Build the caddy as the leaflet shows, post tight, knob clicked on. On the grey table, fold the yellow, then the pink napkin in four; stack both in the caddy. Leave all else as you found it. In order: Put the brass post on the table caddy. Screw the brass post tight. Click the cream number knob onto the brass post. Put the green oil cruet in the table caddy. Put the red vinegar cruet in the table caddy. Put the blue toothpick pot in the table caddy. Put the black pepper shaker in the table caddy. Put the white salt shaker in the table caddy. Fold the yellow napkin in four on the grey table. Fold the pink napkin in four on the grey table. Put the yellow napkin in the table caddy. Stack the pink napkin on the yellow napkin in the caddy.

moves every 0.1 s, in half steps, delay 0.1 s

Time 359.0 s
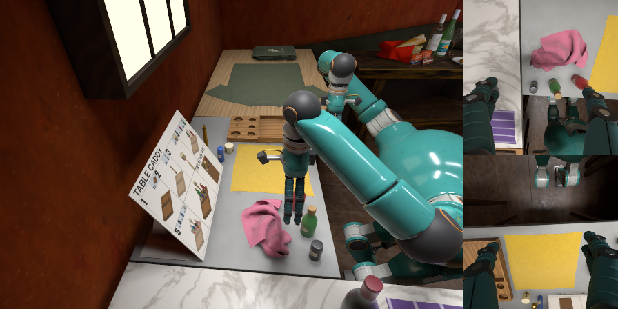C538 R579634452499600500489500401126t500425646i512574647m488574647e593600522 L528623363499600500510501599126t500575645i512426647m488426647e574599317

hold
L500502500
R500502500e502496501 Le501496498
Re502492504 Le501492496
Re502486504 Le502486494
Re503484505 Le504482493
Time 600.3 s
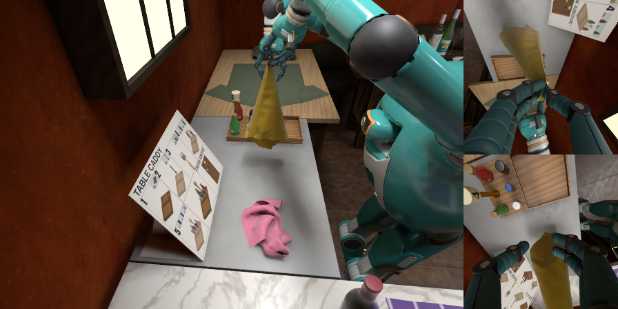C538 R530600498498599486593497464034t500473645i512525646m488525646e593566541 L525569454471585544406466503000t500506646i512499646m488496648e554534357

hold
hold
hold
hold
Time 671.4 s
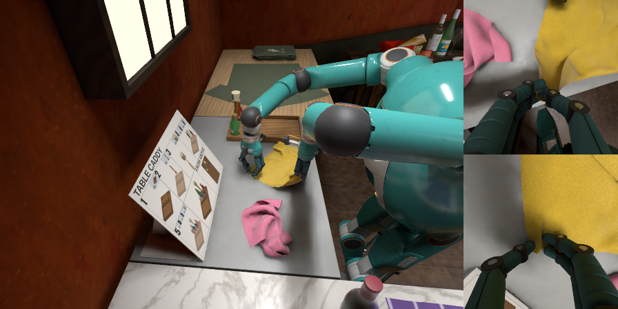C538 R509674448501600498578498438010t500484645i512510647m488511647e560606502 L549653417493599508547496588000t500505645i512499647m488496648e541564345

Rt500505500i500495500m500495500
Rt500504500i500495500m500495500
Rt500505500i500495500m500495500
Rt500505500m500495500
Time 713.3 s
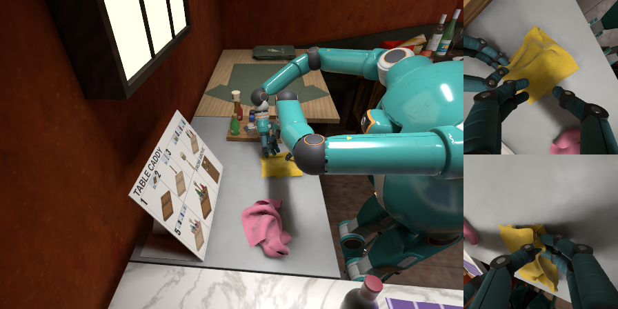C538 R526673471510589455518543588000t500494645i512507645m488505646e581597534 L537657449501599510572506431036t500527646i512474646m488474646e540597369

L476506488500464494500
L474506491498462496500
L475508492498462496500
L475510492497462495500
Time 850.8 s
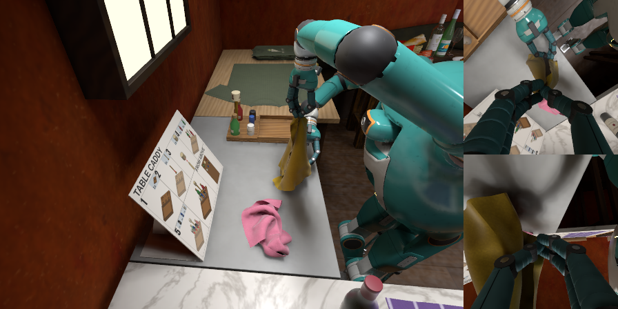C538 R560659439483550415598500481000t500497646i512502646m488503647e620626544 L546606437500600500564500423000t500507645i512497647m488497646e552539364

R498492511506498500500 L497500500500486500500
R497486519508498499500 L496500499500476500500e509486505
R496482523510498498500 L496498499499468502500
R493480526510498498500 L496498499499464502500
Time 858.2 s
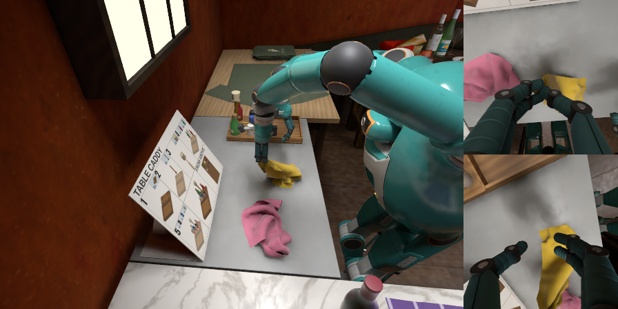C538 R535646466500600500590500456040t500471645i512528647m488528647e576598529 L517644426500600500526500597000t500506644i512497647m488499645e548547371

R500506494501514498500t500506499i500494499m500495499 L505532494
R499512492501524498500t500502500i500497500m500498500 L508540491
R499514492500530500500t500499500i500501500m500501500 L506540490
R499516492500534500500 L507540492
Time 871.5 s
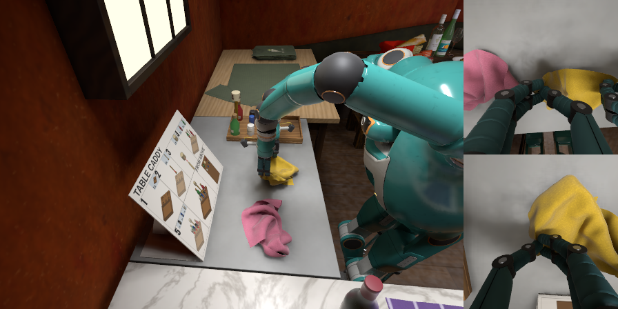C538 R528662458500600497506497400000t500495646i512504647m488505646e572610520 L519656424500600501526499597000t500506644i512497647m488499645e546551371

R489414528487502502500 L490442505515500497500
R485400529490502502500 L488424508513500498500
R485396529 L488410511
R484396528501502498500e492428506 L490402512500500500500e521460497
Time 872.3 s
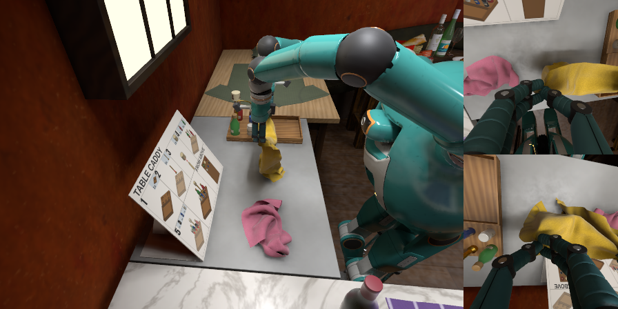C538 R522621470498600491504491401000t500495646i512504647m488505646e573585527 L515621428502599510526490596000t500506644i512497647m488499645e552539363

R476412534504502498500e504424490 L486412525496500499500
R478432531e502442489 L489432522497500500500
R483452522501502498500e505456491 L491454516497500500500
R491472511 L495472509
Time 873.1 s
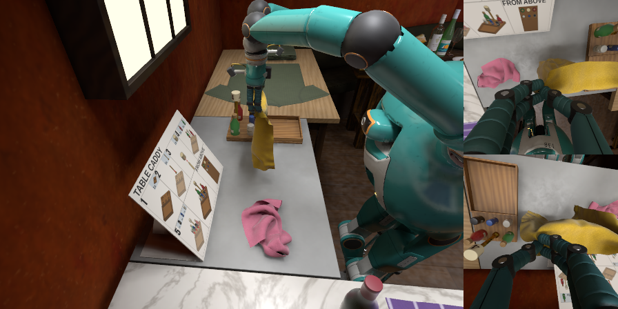C538 R516599478500600493502493400000t500495646i512504647m488505646e574565524 L511599434501600507526493596000t500506644i512497647m488499645e556535371

hold
hold
hold
hold
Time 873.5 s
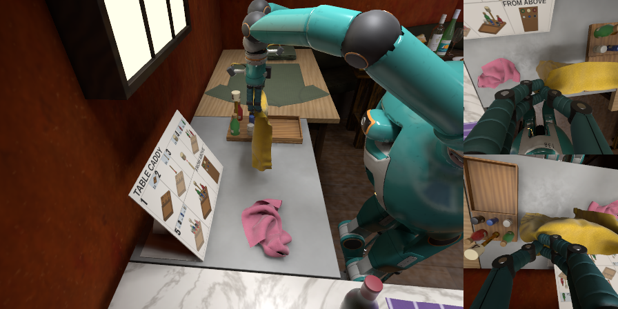C538 R516599478499600493502494400000t500495646i512504647m488505646e574565524 L511599434501600507526493596000t500506644i512497647m488499645e556535371

hold
hold
hold
hold
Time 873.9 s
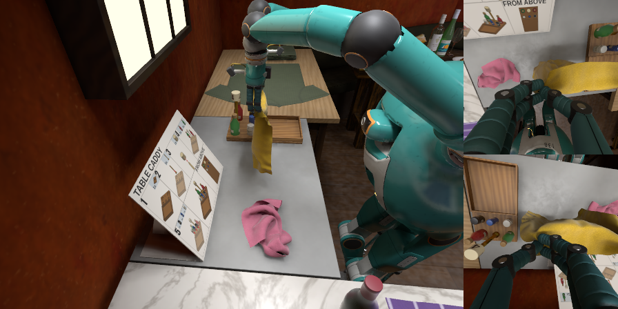C538 R516599478499600493502494400000t500495646i512504647m488505646e574565524 L511599434501600507526493596000t500506644i512497647m488499645e556535371

hold
hold
hold
hold
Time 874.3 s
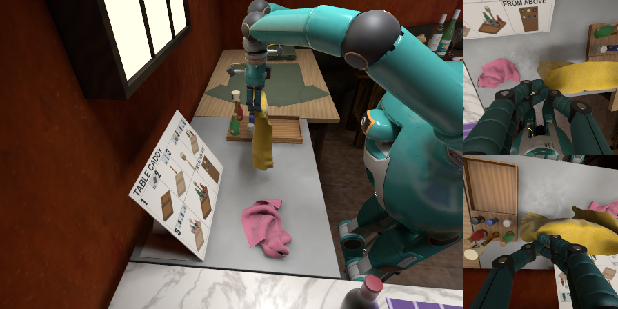C538 R516599478499600493502494400000t500495646i512504647m488505646e574565524 L511599434501600507526493596000t500506644i512497647m488499645e556535371

hold
hold
hold
hold
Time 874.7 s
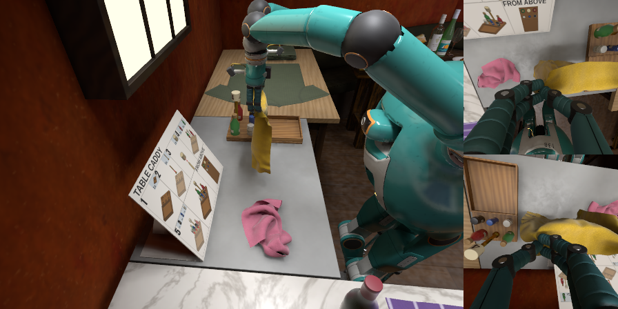C538 R516599478499600493502494400000t500495646i512504647m488505646e574565524 L511599434501600507526493596000t500506644i512497647m488499645e556535371

hold
hold
hold
hold
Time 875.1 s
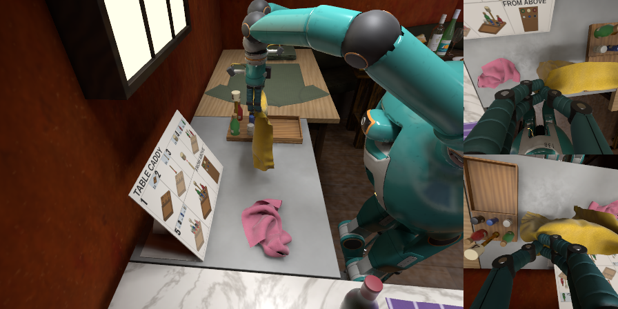C538 R516599478499600493502494400000t500495646i512504647m488505646e574565524 L511599434501600507526493596000t500506644i512497647m488499645e556535371

hold
hold
hold
hold
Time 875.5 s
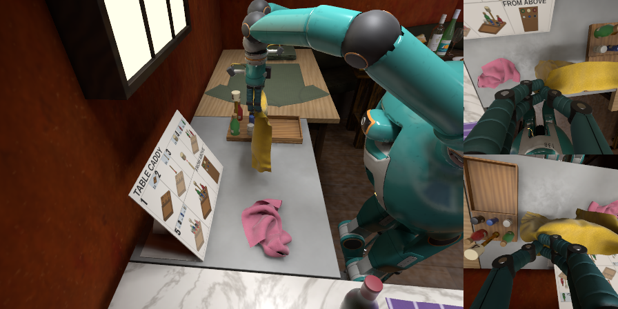C538 R516599478499600493502494400000t500495646i512504647m488505646e574565524 L511599434501600507526493596000t500506644i512497647m488499645e556535371

R500500500502500504500 L500500500500504506500
R500500500502500510500 L500500500498508511500
R503500500503500515500 L501498498497514516500
R503500500504500520500 L503498497497518521500
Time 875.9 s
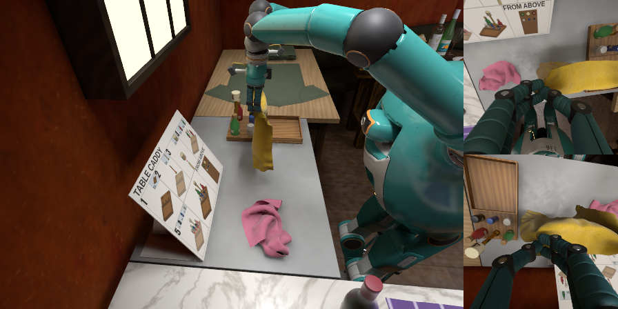C538 R516599478495600495502495400000t500495646i512504647m488505646e575565526 L511599434496600506530496595000t500506644i512497647m488499645e557533370

R503498500503500524500 L503498497496520526500
R503498500503500524500 L503500497496522526500
R502500501503502524500 L503500497496522526500
R502500501503502524500 L503500497496522526500
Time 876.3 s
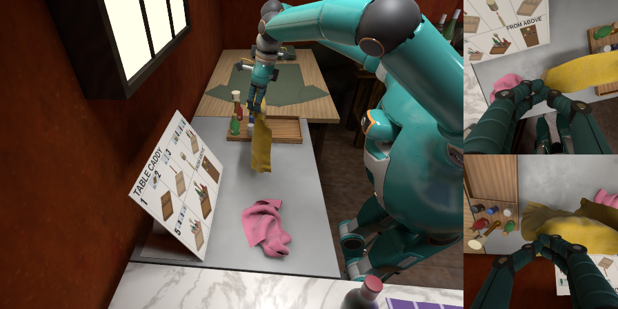C538 R516599478478597498503498400000t500495646i512504647m488505646e580565531 L511599433478597506545505589000t500506644i512497647m488499645e561527367

R503500500503500524500 L501500496496522526500
R503500500503500524500 L501500496496520526500
R503500500503500524500 L501500496495520524500
R503500500504500522500 L501500496496520523500
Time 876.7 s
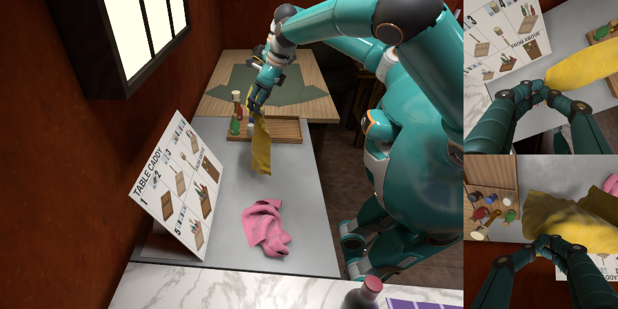C538 R516599478462593500503501400000t500495646i512504647m488505646e584565534 L511599433463593507555516582000t500506644i512497647m488499645e565523365

R502500501504500517500 L503500497497516519500e508492488
R500500500501500511500 L501500498497510513500
R500500500500500506500
L500498500500502503500
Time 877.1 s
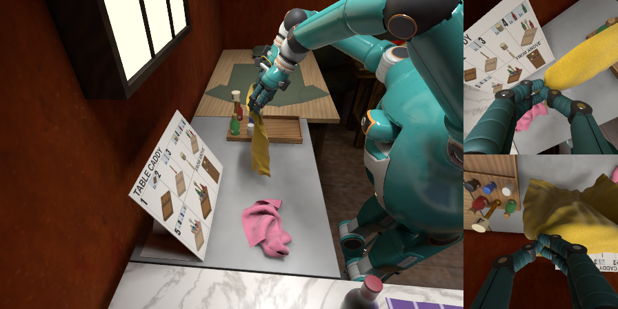C538 R517599478451587502503503400000t500495646i512504647m488505646e587566537 L511599432452587510562526574000t500506644i512497647m488499645e567521363

hold
hold
L500500500
hold
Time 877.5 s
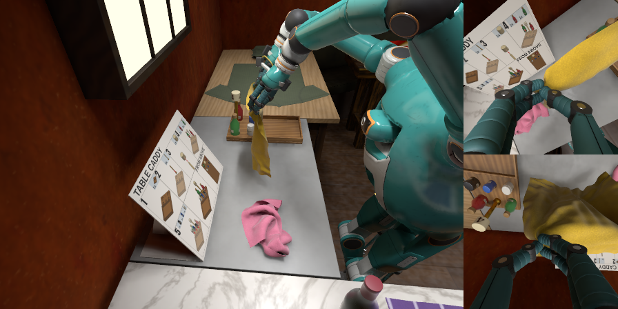C538 R517599478450586502503504400000t500495646i512504647m488505646e587566537 L511598432450586510562527574000t500506644i512497647m488499645e567520363

hold
hold
hold
R501512498 L501516498497504500500
R504524498e505502504 L504534495494510500500
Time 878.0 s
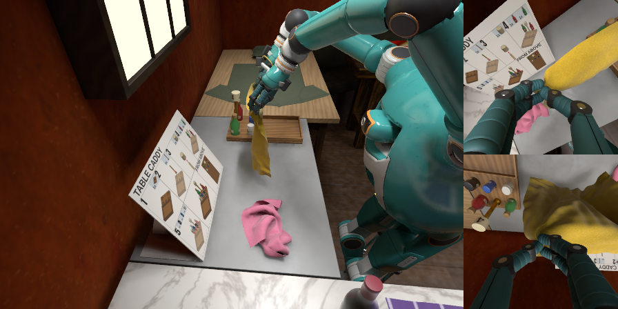C538 R517599478450586502503504400000t500495646i512504647m488505646e587566537 L511599432450586510562527574000t500506644i512497647m488499645e567521363

R505532497 L505546494492512501500
R510532495500502500500 L508546494493512499500
R517538496498502496500 L517546496494510498500
R524542497498500493500 L525546495495508493500
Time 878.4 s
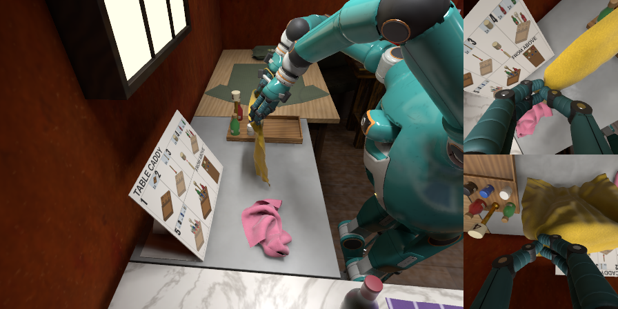C538 R518606477450587502502504400000t500495646i512504647m488505646e588567538 L513608431452587510568530566000t500506644i512497647m488499645e565523364

R532544496499500489500 L532546496496504489500
R538546496499500486500 L538544496498502487500
R538546496499500486500 L541544496499500486500
R539546497498500487500 L538542496499500486500
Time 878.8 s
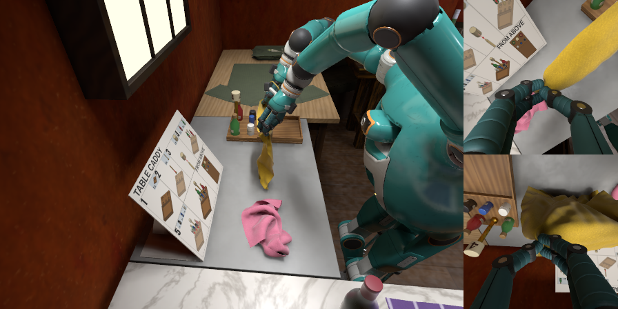C538 R526616477458591501502502400000t500495646i512504647m488505646e589570539 L520618430459591509572527564000t500506644i512497647m488499645e563525365

R535540496498500487500 L534538498499500489500
R528532498499500489500 L530532496498500490500
R515518497 L515518497
R506508500 L504506498
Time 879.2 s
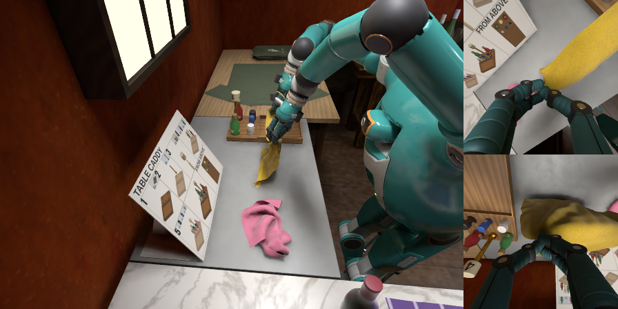C538 R533624476465594500502501400000t500495646i512504647m488505646e590573540 L527626430466594508574521564000t500506644i512497647m488499645e561528366

hold
hold
hold
hold
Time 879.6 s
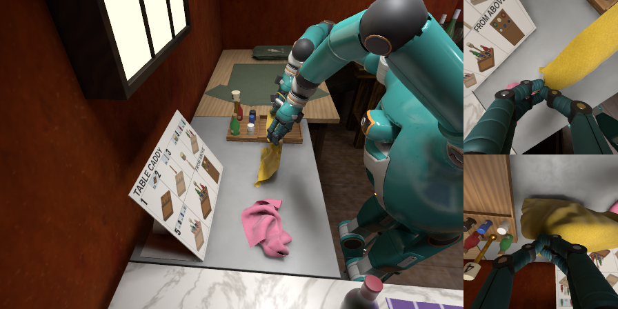C538 R533624476466594500502501400000t500495646i512504647m488505646e590573541 L527626430466594508574521563000t500506644i512497647m488499645e560528366

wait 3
R513514498500500494500 L514512499501496493500
R527528497498500487500 L528526498501490487500
R537542497499500483500 L538540496502486483500
R542546497497500482500 L542544497501486480500
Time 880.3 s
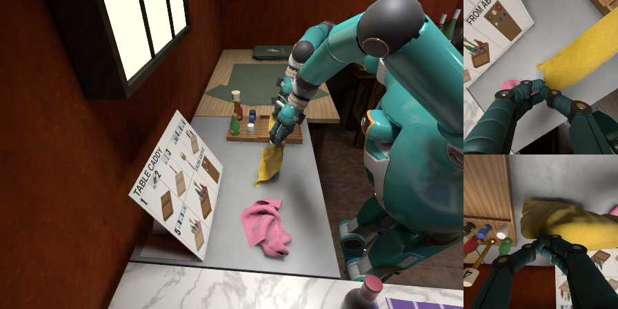C538 R536627475470595500502500400000t500495646i512504647m488505646e590574541 L530629429471595507573517566000t500506644i512497647m488499645e559529366

R546550495497500479500 L545546497501484477500e484522510
R546550495497500479500 L544546495501484477500
R539544494497500482500e500510500 L539540494500486482500
R530534496497500485500 L532532496500488484500
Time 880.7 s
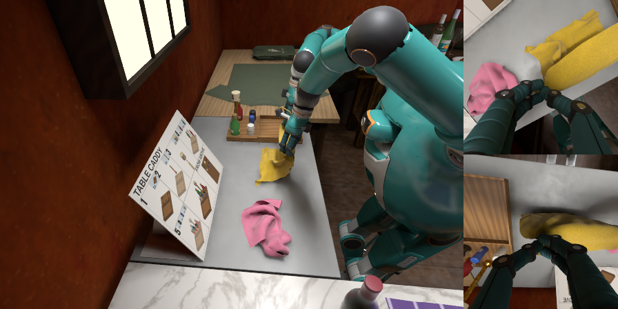C538 R546638474484599498502498400000t500495646i512504647m488505646e591578542 L540639428485599506567506574000t500506644i512497647m488499645e556534368

R517518499 L518518497
hold
hold
L500498500
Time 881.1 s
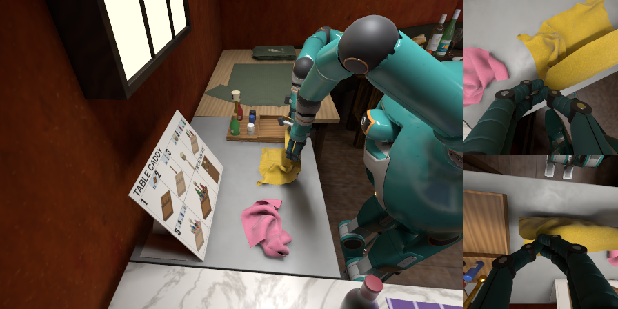C538 R550643474491599497502497400000t500495646i512504646m488505646e591579542 L545643428492600505563501578000t500506644i512497647m488499645e554536369

R500500500
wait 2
R513512498500500494500 L508510499500496494500
R521526497499500489500 L514522499501490487500
R503532500499500486500 L497530500499484486500
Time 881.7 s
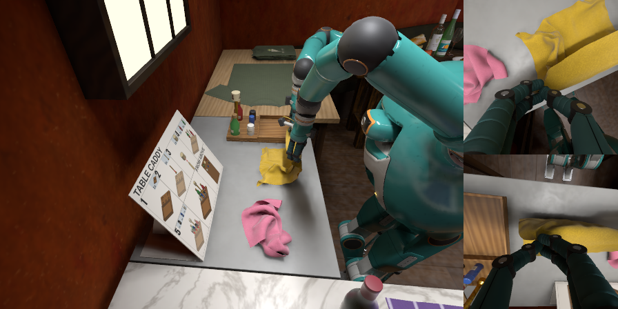C538 R552644474493600497502497400000t500495646i512504646m488505646e591579542 L546645428495600505561499579000t500506644i512497647m488499645e554537369

R475532502498500490500 L472528502499482489500
R446534504500500494500 L445532505500480494500
R431538506 L431536506500480497500
R429544505 L431544506500484500500
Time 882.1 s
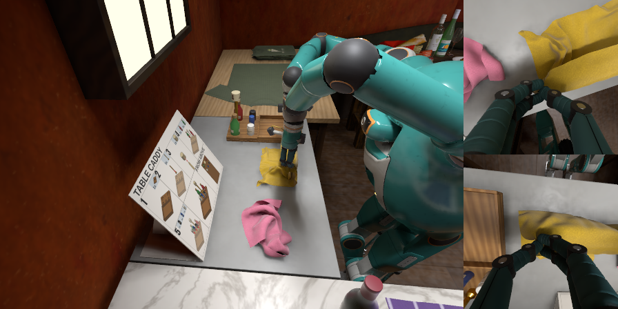C538 R545652474500600496502496400000t500495646i512503646m488505646e587584539 L538652428501600504549496587000t500506644i512497647m488499645e549545369

R437550506 L435550505500486500500
R449548504 L448548505500488500500
R462540504 L461540503500490500500
R477520502 L479522500
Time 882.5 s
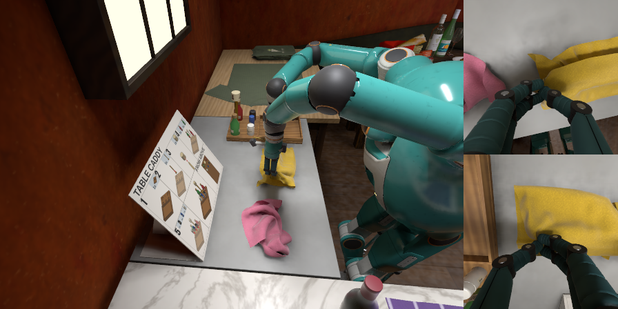C538 R532663476500600496502496400000t500495646i512503646m488505646e580592534 L525663429502600504540496592000t500506644i512497647m488499645e543559371

hold
L500498500500500503500
hold
hold
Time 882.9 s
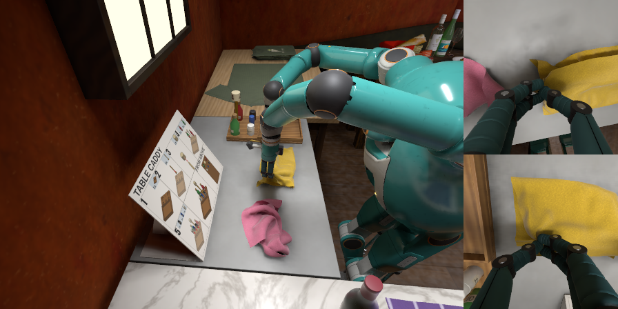C538 R531664476500600496502496400000t500495646i512503646m488505646e579593533 L524663429501600504539496592000t500506644i512497647m488499645e543560371

hold
hold
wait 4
R494510510 L493510508500496500500e501506514
R489518519 L487522515500492500500
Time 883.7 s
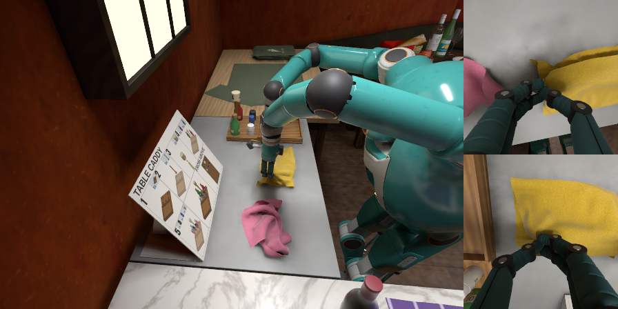C538 R531664476499600496502496400000t500495646i512503646m488505646e579593533 L524663429501600504539496592000t500506644i512497647m488499645e543560371

R490528515 L490530512500492500500
R493532502 L492530503500494500500
R495534493 L494532498500496500500
R495530493 L494530498500496500500
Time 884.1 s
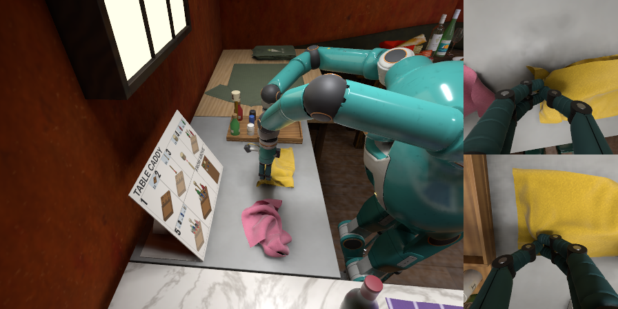C538 R528670478500600496502496400000t500495646i512503646m488505646e579596532 L522670431501600504534496594000t500506644i512497647m488499645e543566375

R498520496 L497518500
hold
hold
hold
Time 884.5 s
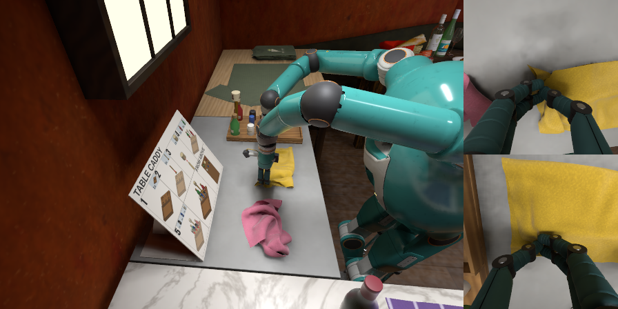C538 R528673477500600497502497400000t500495646i512503646m488505646e579598532 L521673431501600504533496594000t500506644i512497647m488499645e542567376

L500500500
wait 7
Rt500513493i500491496m500490496 Lt500490495i500510495m500507497
R500500503t500500497i500503498m500502498 L500500497t500501499i500498498m500495500
R500500506t500482500i500519500m500518500 L500500494t500518501i500481500m500479501
R500500506t500474500i500521500m500522500 L498500493t500526501i500474500m500476501
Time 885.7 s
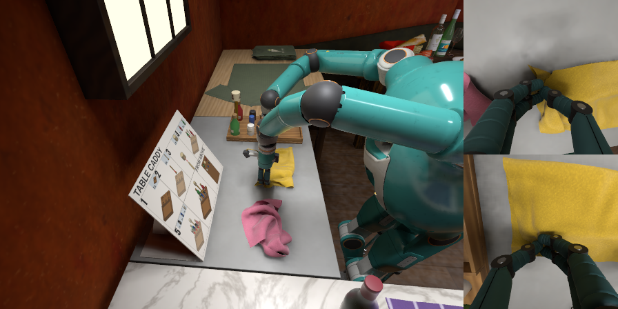C538 R528673477499600497502497400000t500494645i512505645m488507646e579598532 L521673431501600504533496594000t500507644i512495646m488497645e542567376

R500500506t500476501i500524501m500522501 L498500493i500477501m500477501
R500500506t500487500i500514501 L500500494m500485500
R500500506 L500500494t500504500m500492500
R500500506t500499500m500502500 L500500494
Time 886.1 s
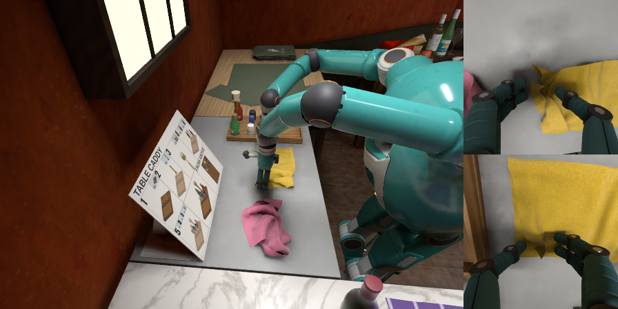C538 R528673479500600497502497400045t500468645i512530647m488530646e580598533 L521673429501600504533496594045t500532645i512470647m488470646e542567374

R500500506i500501500 L498500493
R502500507 L498502493
R502502507 L500504494
R500502506 L500504494
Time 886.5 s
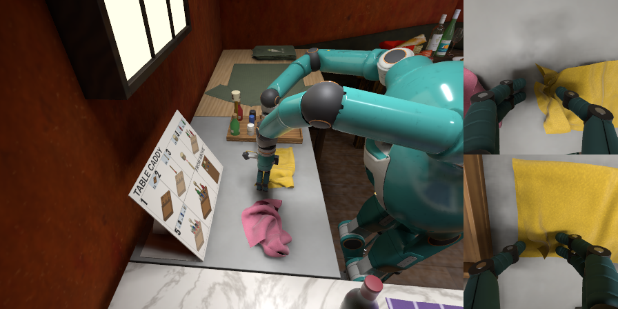C538 R528673480499600497502497400046t500468645i512531647m488531646e580597533 L521673428501600504533496594046t500532645i512470647m488470646e542567373

R500502506 L500502494
R500500506 L500502494
R502500504 L500502494
R500502503 L500502497
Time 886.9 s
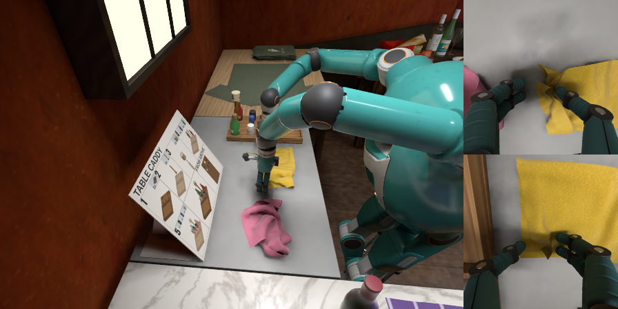C538 R528673481499600497502497400046t500468645i512531647m488531646e581597534 L521674427501600504533496594046t500532645i512470647m488470646e542567373

L500502500
L500502500
hold
hold
L500480497497504500500t500507500i500493500m500493500
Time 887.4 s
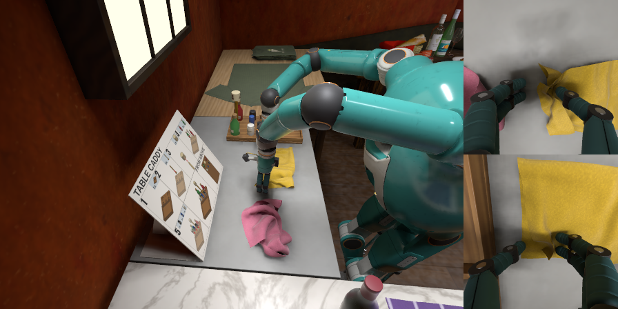C538 R529674482500600497502497400046t500468645i512531647m488531646e581597534 L521674427501600504533496594046t500532645i512470647m488470646e542567373

L500462497497510500500t500504500i500495500m500495500
L501452498496520502500t500511500i500488500m500488500
L505458497494528500500t500517500i500483500m500483500
L507472501497532500500t500521500i500479500m500479500
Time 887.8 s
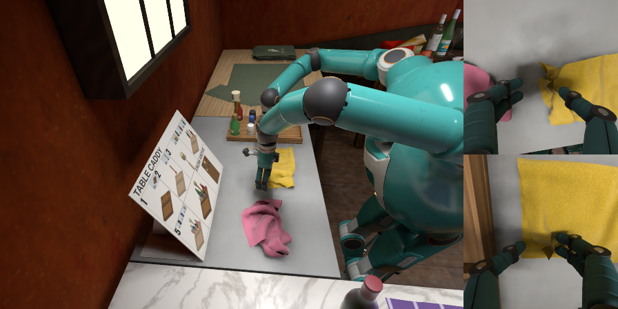C538 R529674481499600497502497400046t500468645i512531647m488531646e581597534 L521666426500600501543499590063t500541645i512461647m488461646e543561371

L509492502500534500500m500485500
L510500504500536500500
L511502502500538500500
L511500502500536500500
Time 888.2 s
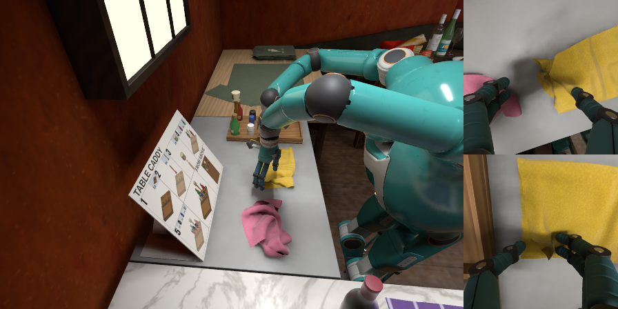C538 R529674481500600497502497400046t500468645i512531647m488531646e581597534 L522664426500600500562500578098t500558645i512443647m488443647e543561370

L510500504500536500500
L510500504500536500500
L510500504500536500500e500500503
L510500504500536500500
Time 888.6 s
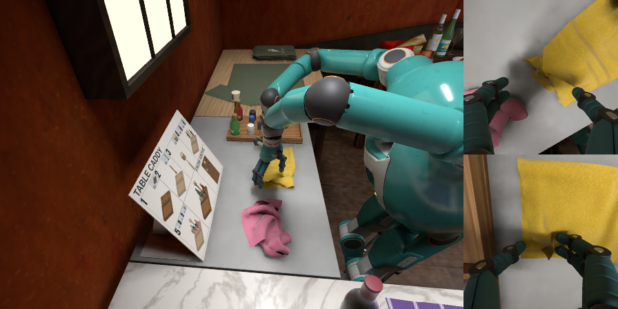C538 R529674481500600497502497400046t500468645i512531647m488531646e581597534 L525664427500600500581500558099t500559645i512443647m488443647e542562369

L512500505500536500500
L512502505500536500500
L510500504500538500500
L510500504500538500500
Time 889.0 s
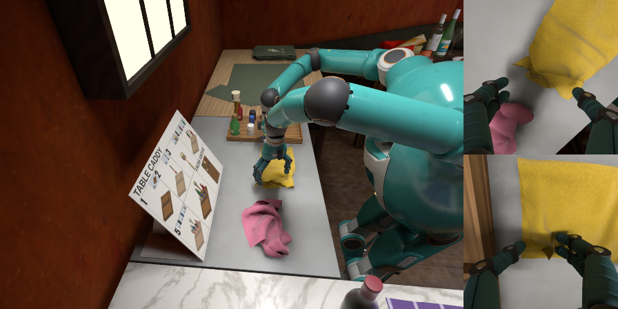C538 R529674481500600497502497400046t500468645i512531647m488531646e581597534 L527664428500600500594500534099t500559645i512443647m488443647e542563369

L510500504500536500500
L510502501500534500500
L510502501500532500500
L509508502500524500500
